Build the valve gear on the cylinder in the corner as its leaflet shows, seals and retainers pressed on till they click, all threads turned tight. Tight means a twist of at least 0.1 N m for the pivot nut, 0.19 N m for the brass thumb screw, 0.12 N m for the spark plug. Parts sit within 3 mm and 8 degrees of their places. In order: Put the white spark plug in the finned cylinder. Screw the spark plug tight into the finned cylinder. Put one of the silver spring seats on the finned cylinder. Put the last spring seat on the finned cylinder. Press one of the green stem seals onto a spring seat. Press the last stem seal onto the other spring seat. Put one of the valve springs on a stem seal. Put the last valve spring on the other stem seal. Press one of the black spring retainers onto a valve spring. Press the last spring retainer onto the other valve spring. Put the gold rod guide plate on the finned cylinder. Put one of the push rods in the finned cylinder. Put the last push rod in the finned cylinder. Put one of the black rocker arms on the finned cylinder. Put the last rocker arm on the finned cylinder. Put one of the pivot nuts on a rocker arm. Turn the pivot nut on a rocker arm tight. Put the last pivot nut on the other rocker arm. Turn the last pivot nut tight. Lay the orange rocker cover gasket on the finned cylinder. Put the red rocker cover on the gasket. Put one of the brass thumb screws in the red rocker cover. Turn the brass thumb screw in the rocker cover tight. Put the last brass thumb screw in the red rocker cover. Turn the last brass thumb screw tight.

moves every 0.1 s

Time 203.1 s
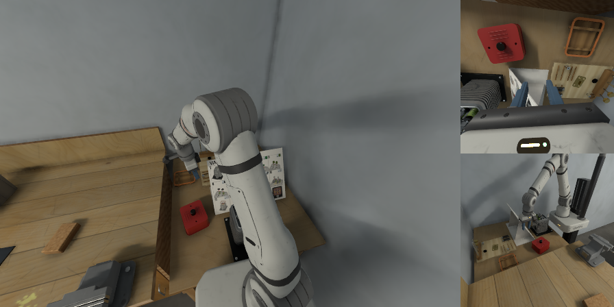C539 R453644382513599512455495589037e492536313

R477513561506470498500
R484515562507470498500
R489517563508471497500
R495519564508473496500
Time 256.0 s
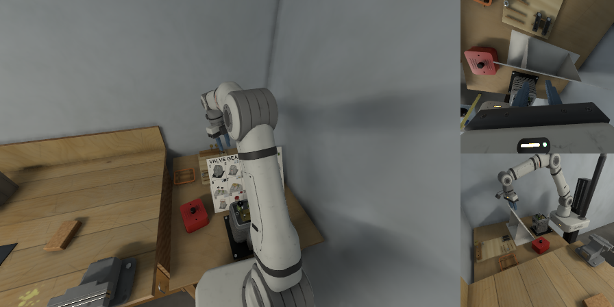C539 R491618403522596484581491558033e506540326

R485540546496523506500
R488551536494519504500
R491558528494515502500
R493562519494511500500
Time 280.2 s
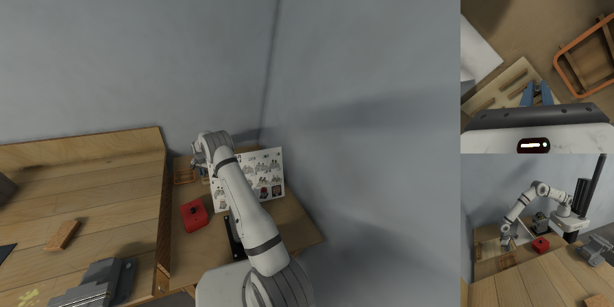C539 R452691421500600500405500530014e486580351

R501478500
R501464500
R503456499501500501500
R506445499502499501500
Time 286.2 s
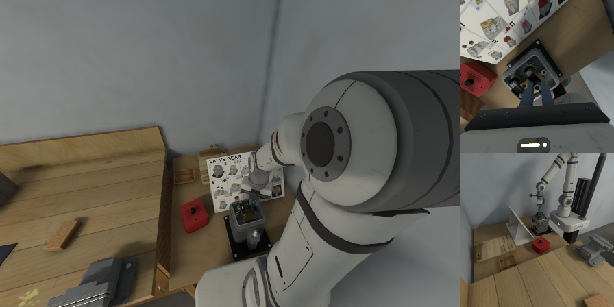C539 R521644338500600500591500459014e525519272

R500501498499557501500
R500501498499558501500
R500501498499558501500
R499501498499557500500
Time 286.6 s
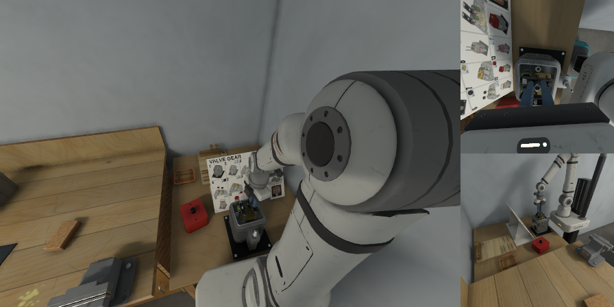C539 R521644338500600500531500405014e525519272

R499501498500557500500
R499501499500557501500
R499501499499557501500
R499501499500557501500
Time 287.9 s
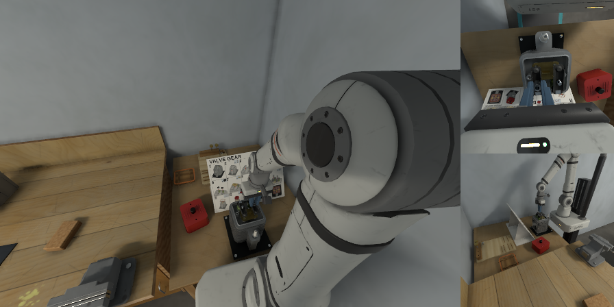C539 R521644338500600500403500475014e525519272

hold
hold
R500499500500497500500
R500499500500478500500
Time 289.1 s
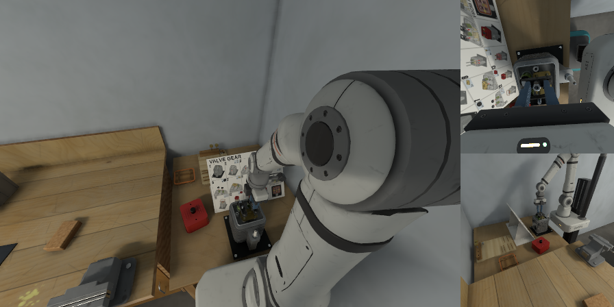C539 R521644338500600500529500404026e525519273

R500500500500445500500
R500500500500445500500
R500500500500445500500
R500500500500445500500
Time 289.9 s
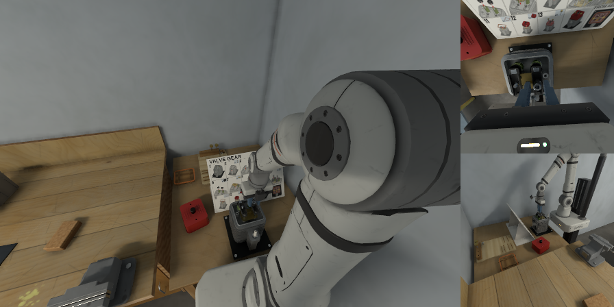C539 R521644338500600500595500533026e525519273

R500500500500444500500
R500500500501444500500
R501500500501445500500
R501500500500445500500
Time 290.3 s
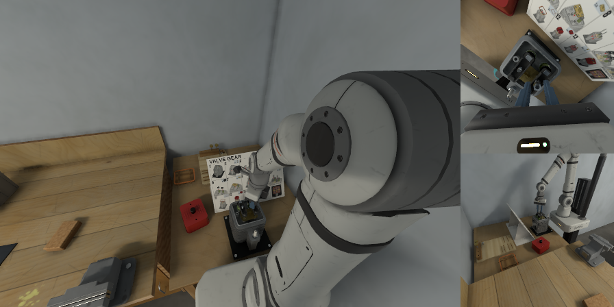C539 R521644338500600500550500586026e525519272

R500500500500445500500
R500500500500445500500
R500500499500445500500
R500500500501445500500
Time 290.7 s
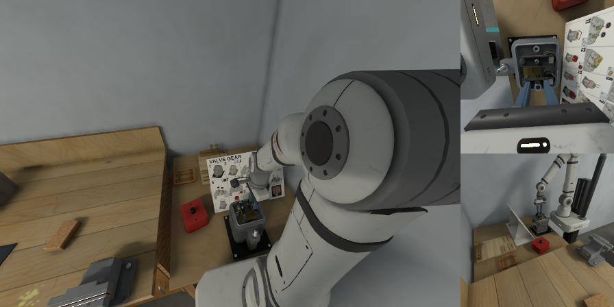C539 R521644338500600500463500593026e525519273

R500500500501449500500
R500499500500467500500
R500499500500487500500
hold
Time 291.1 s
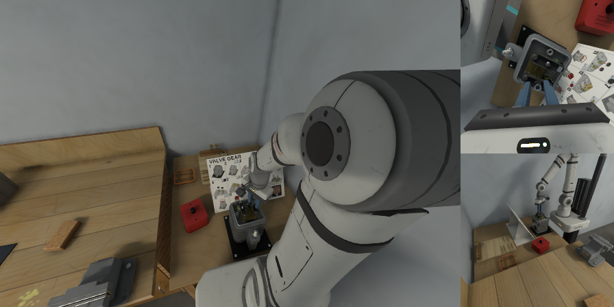C539 R521644338500600500430500571026e525519272

R500500500500500500474
hold
hold
hold
hold
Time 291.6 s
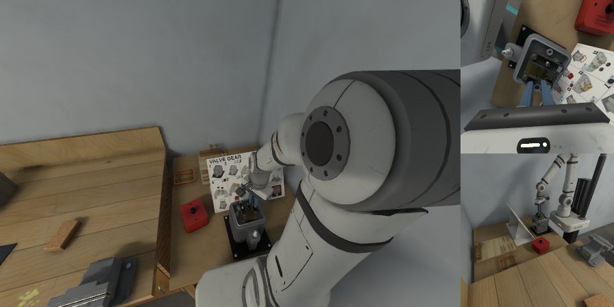C539 R521644338500600500430500571015e525519272

hold
R501500499500504500500
R501500499500523500500
R501500499500543500500
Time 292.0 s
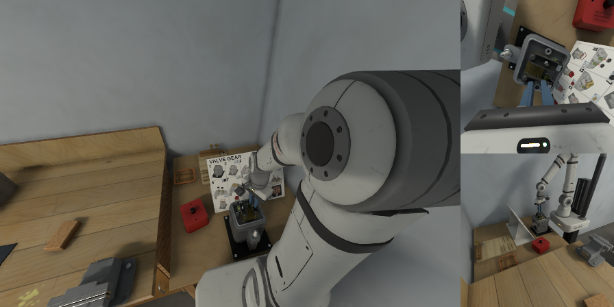C539 R521644338500600500440500580014e525519272

R501500499500553500500
R501500499499555500500
R501500499499556500500
R501500499499556500500
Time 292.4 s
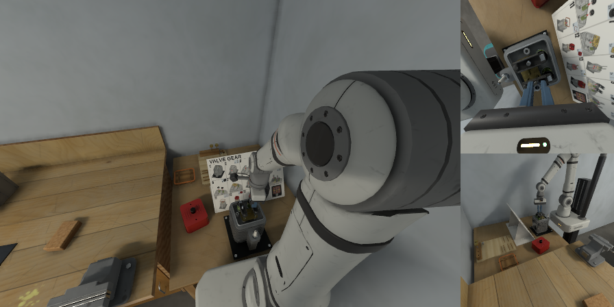C539 R521644338500600500514500599014e525519272

R501500499499556500500
R501500499499556500500
R501500499499556500500
R501500499499556500500
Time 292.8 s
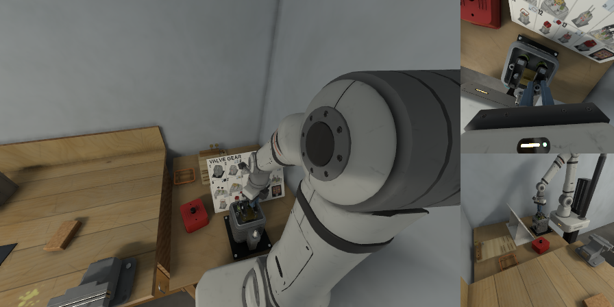C539 R521644338500600500581500559014e525519272

R500500499499556500500
R500500499499556500500
R500500499499556501500
R500500499500555501500
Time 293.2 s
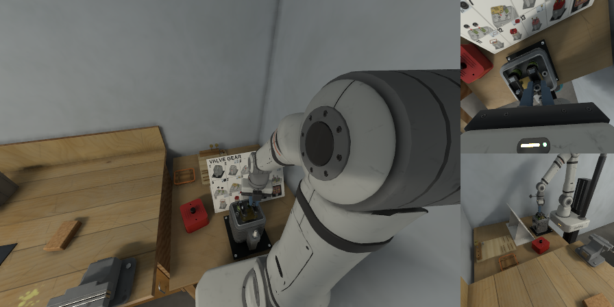C539 R521644338500600500598500481014e525519272

R500500499500555501500
R500500499499555501500
R500500499499555500500
R500500499500555500500
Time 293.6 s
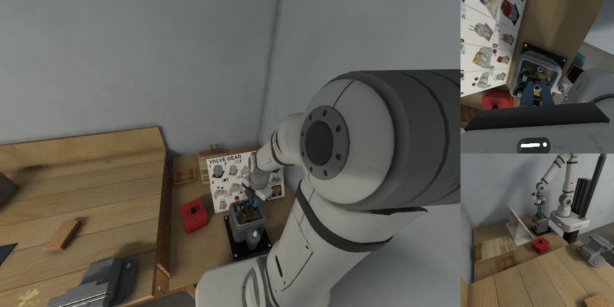C539 R521644338500600500555500416014e525519273

R500500499500555500500
R500500499500556501500
R500500499500556501500
R500500499499555500500
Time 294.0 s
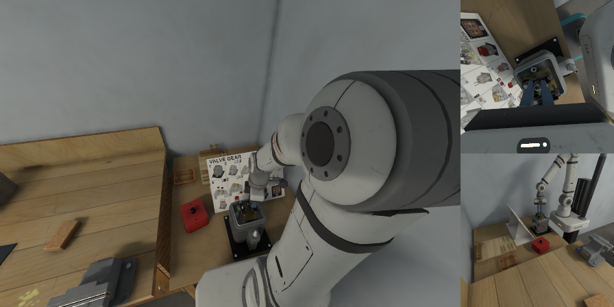C539 R521644338500600500487500401014e525519272

R500500499499555500500
R500500499500555500500
R500500499500555500500
R500499499500551500500
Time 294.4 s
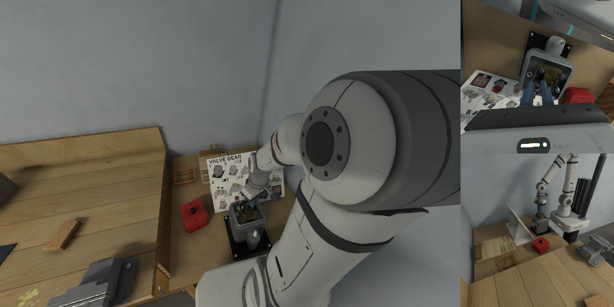C539 R521644338500600500414500449014e525519272

R500499499500533500500
hold
R500499499500502501500
hold
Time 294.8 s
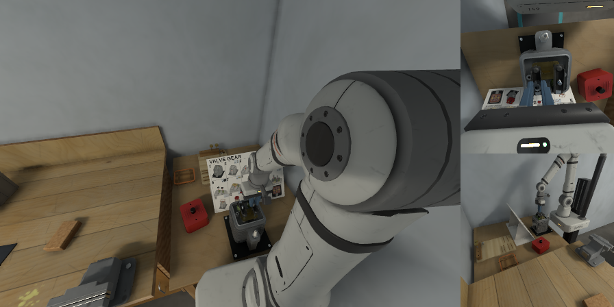C539 R521644338500600500403500476014e525519272

hold
R500499499500499500512
hold
hold
hold
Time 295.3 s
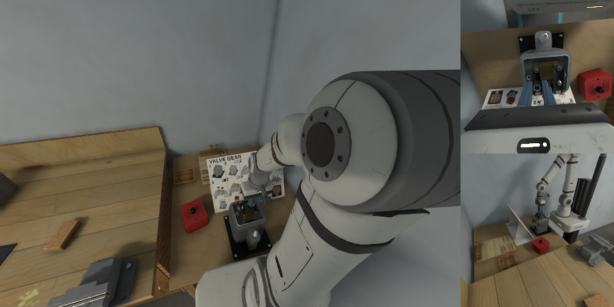C539 R521644338500600500403500476024e525519272

hold
hold
R500500500500496500500
R500500500500478500500
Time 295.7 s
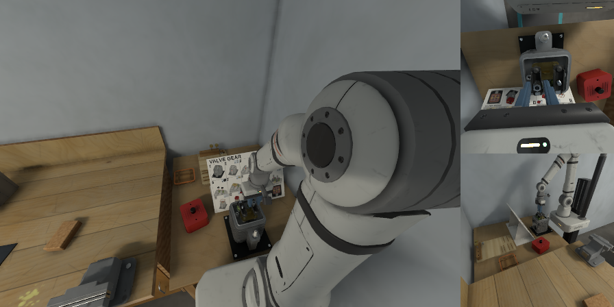C539 R521644338500600500404500474026e525519272

R500500500500458500500
R500500501500447500500
R500500500500445500500
R500500500500445500500
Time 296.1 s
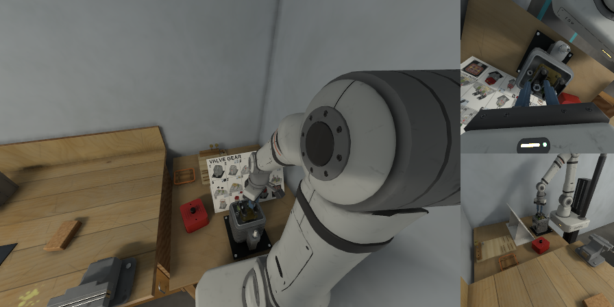C539 R521644338500600500442500418026e525519272

R500500500500445500500
R500500500500444500500
R500500500500444500500
R500500500500445500500
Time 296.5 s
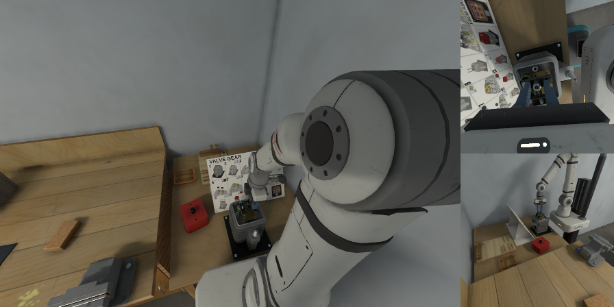C539 R521644338500600500520500402026e525519273

R500500500501445500500
R500500500501445500500
R501499500500445500500
R501499500500445500500
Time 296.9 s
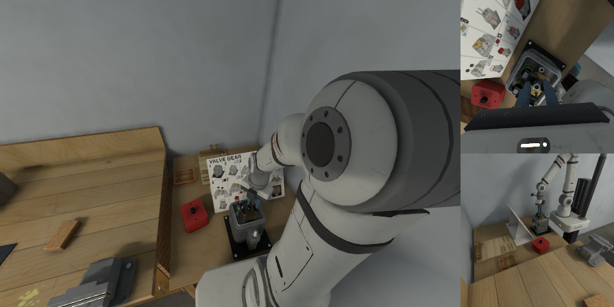C539 R521644338500600500584500446026e525519272

R500500500500445500500
R500500500500445500500
R500500500500445500500
R500500500500445500500
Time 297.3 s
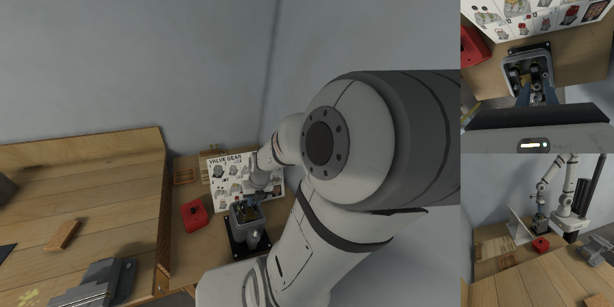C539 R521644338499600500597501523026e525519273

R500500500501445499500
R500500500501445500500
R500500500500445500500
R500500500500445500500
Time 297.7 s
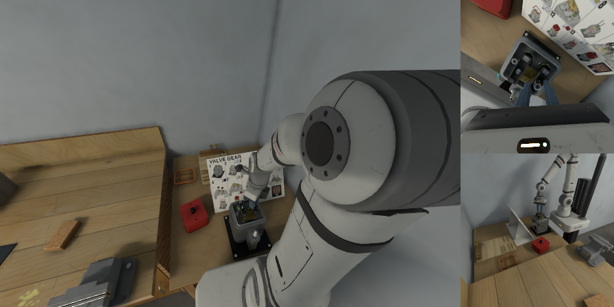C539 R521644338500600500551500586026e525519273

R500500500500444500500
R500500499500445500500
R500500500501445500500
R500500500501445500500
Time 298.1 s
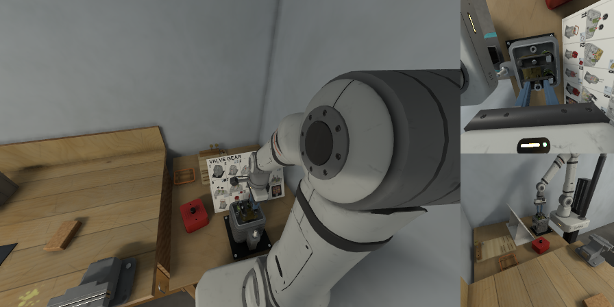C539 R521644338500600500473500596026e525519273

R500499500500448500500
R500499500500467500500
hold
hold
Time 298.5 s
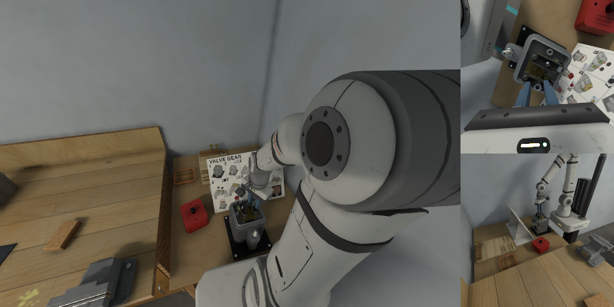C539 R521644338500600500430500572026e525519272

R500500500500500500474
hold
hold
hold
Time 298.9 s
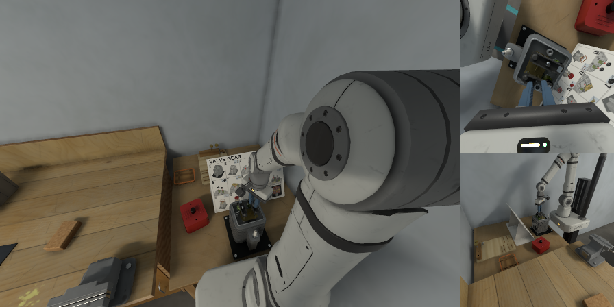C539 R521644338500600500430500572015e525519273

hold
hold
R501500499500504500500
R501500499500522500500
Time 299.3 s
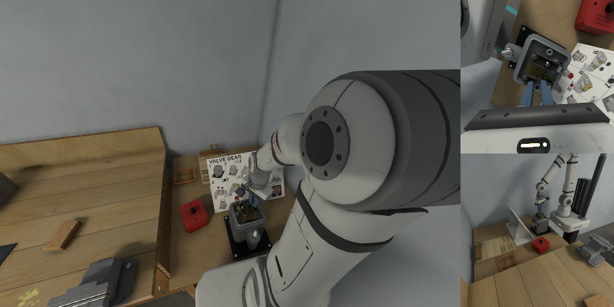C539 R521644338500600500432500573014e525519272

R501500499500542500500
R501500499500553500500
R501500499500556500500
R501500499499556500500
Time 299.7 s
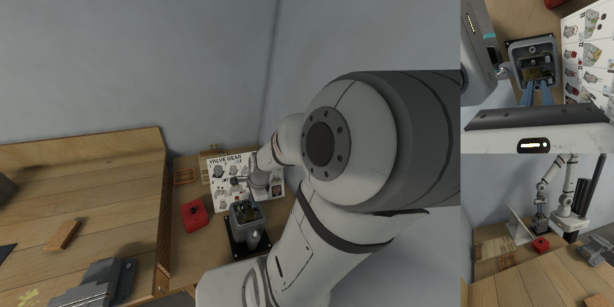C539 R521644338500600500494500600014e525519272

R501500499499556500500
R501500499499556500500
R501500499499556500500
R501500499499556500500
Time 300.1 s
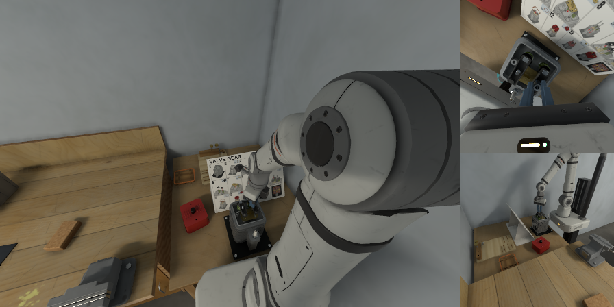C539 R521644338500600500568500574014e525519272

R501500498499556500500
R501500498499556500500
R501500498499556501500
R500500498499556501500
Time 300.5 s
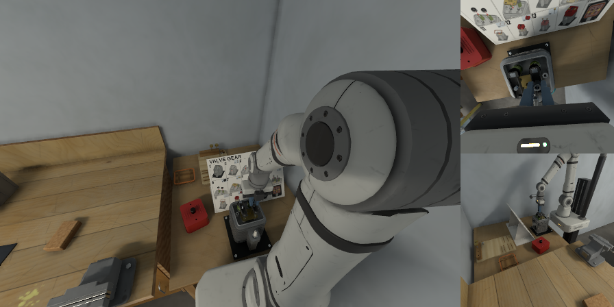C539 R521644338500600500600500502014e525519272

R500500498499556500500
R500500498499555500500
R500500498499556500500
R500499498499556501500
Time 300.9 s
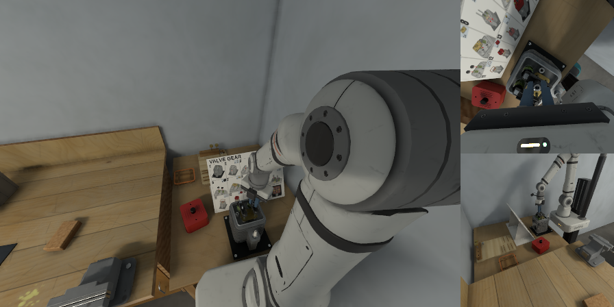C539 R521644338500600500571500429014e525519272

R500499498499556501500
R500499499499556500500
R500499499500556500500
R500499499500556500500
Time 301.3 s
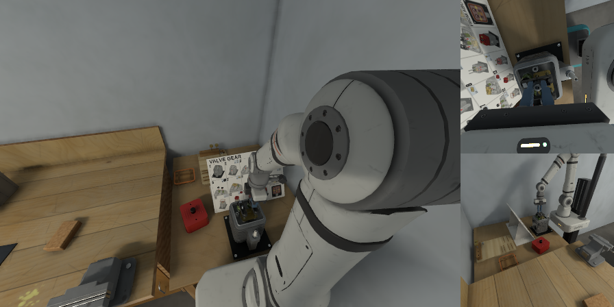C539 R521644338500600500498500400014e525519272

R500499499500555500500
R500499499500555501500
R500499499500555501500
R500499499500555500500
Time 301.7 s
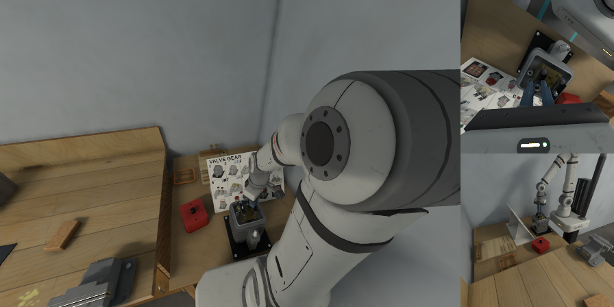C539 R521644338500600500426500432014e525519272

R500499499499552500500
R500499499499533500500
R500499499500512500500
R500499499500502500500
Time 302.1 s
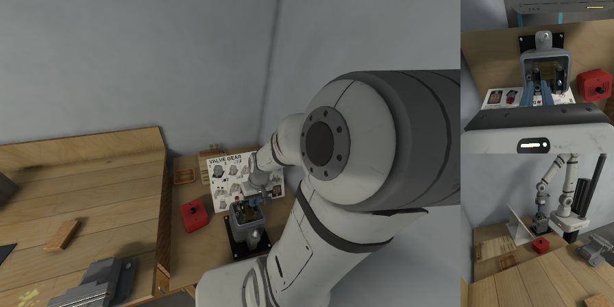C539 R521644338500600500403500475014e525519272

hold
hold
R500499499500500500512
hold
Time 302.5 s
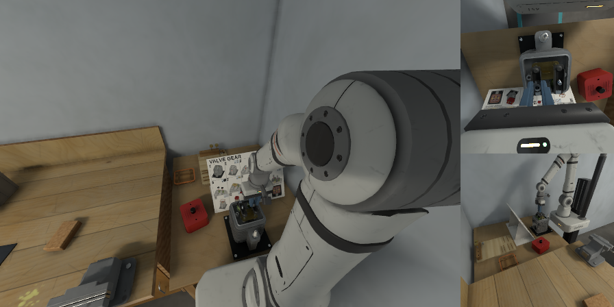C539 R521644338500600500403500476018e525519272

hold
hold
R500500501500496500500
R500500501500477500500
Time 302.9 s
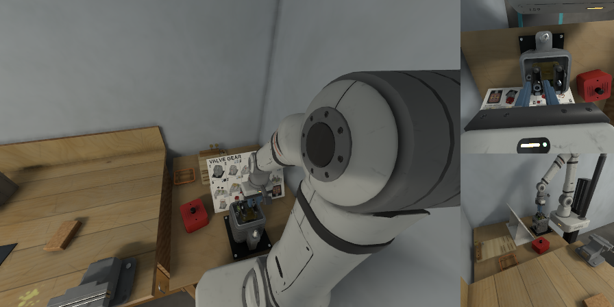C539 R521644338500600500404500471026e525519272

R500500500500457500500
R500500500500447500500
R500500500500445500500
R500500500500445500500
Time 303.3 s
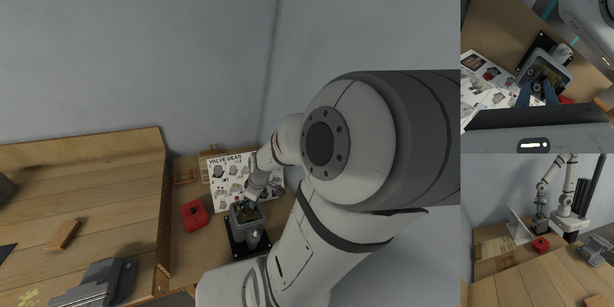C539 R521644338500600500451500413026e525519273

R500500500500445500500
R500500500500445500500
R500500500500445500500
R500500500500445500500
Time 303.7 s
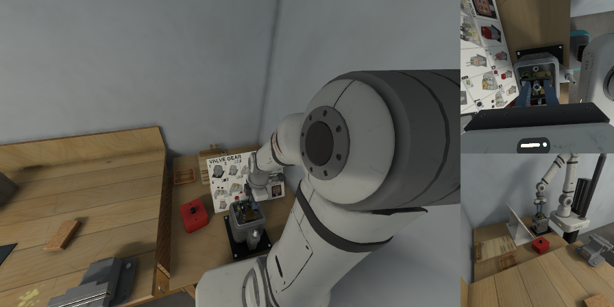C539 R521644338500600500529500404026e525519273

R500499500500445500500
R500499500500445500500
R500500500500444500500
R500500500500444500500
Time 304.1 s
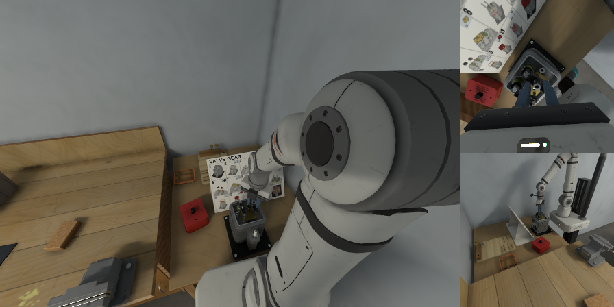C539 R521644338500600500589500455026e525519273

R500500500500445500500
R500500500500445500500
R500500500500445500500
R500500500500445500500
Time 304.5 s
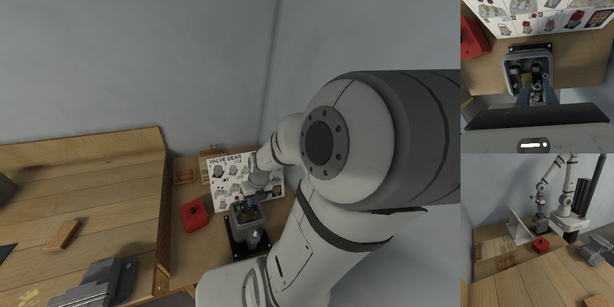C539 R521644338500600500594500533026e525519273

R501500500500445500500
R501500500501445500500
R500500500501445500500
R500499500500445500500
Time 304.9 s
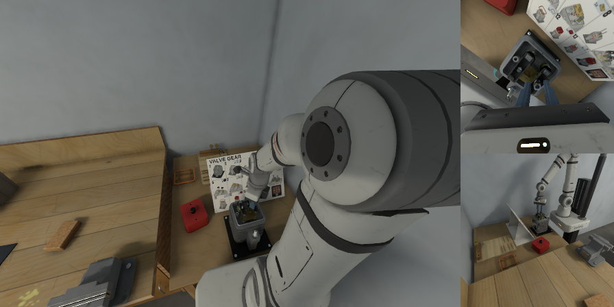C539 R521644338500600500542500591026e525519272

R500499500500445500500
R500500500500445500500
R500500499500445500500
R500500500500445500500
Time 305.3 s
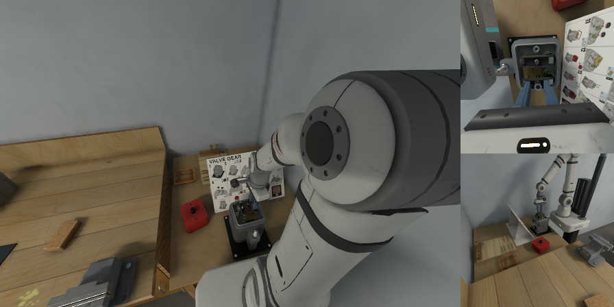C539 R521644338500600500463500593026e525519273

R500500500501448500500
R500500500501467500500
R500500500500487500500
hold
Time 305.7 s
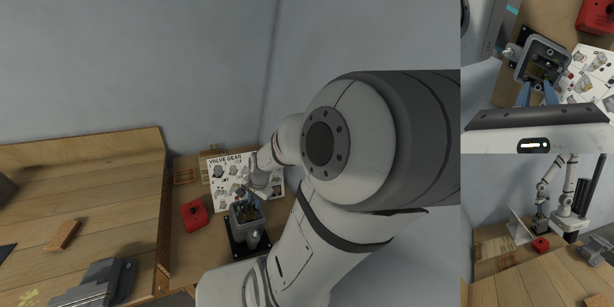C539 R521644338500600500430500571026e525519273

R500500500500501500474
hold
hold
hold
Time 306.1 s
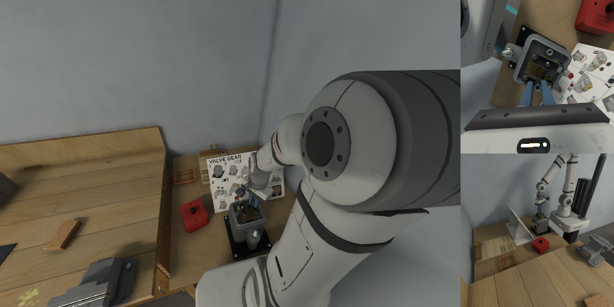C539 R521644338500600500431500572015e525519272

hold
hold
R501500500500503500500
R501500500500522500500
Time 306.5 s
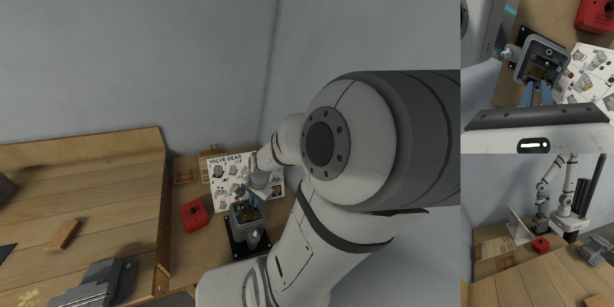C539 R521644338500600500434500575014e525519272

R501500500500543500500
R501500500499553500500
R501500499499555500500
R501500499499556500500
